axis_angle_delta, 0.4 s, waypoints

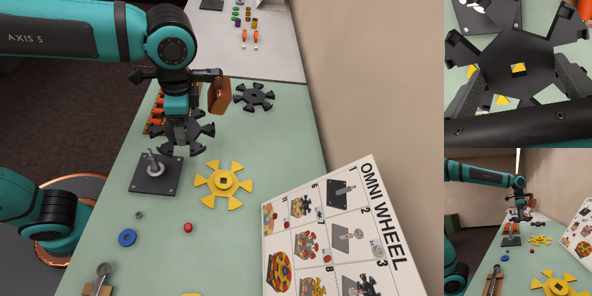R 504 121 161, 0 0 -100, -8 100 0, 86. Camera 590 -260 581, 3 60 -80, 100 2 5

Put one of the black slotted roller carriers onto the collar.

position: -7.9 -4.8 1.1; rotation: 0.01 0.00 -1.00 8.5; gripper: 7.6
